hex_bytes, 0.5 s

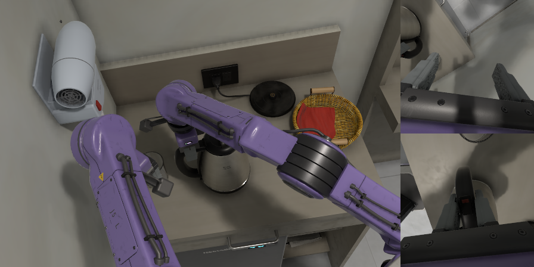R -122 860 539, 0 100 0, -25 0 97, 29. L -195 674 315, 0 100 0, -62 0 -79, 94. Camera 1023, -9 82 56, 99 11 0

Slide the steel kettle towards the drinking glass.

7CA6C68077F180C40DFBE77B7CC8E696D7385AE000
